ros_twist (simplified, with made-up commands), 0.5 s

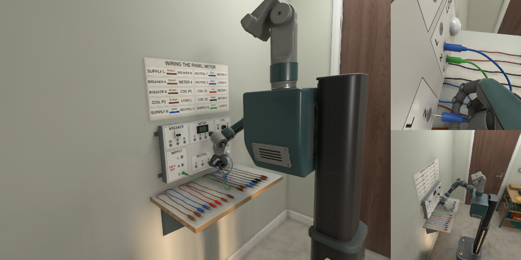R 580 -214 70, 54 25 -80, -12 -92 -37, 1, tips 18 35 106, 24 56 108, 7 45 63, -10 43 56, -22 42 51. Base. Camera -235 580 474, 76 -63 -15, -64 -76 -6

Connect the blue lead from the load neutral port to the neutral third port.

twist: {linear: {x: 0.010, y: 0.004, z: 0.023}, angular: {x: 0.00, y: -0.02, z: 0.01}}
gripper: {position: 0.000}
thumb: {thumb_x: 0.001, thumb_y: 0.002, thumb_z: -0.002}
index: {index_x: 0.001, index_y: -0.003, index_z: -0.003}
middle: {middle_x: 0.000, middle_y: 0.000, middle_z: 0.000}
ring: {ring_x: 0.000, ring_y: 0.000, ring_z: 0.000}
little: {little_x: 0.000, little_y: 0.000, little_z: 0.000}
cmd_vel: {linear: {x: 0.000, y: 0.000}, angular: {z: 0.000}}
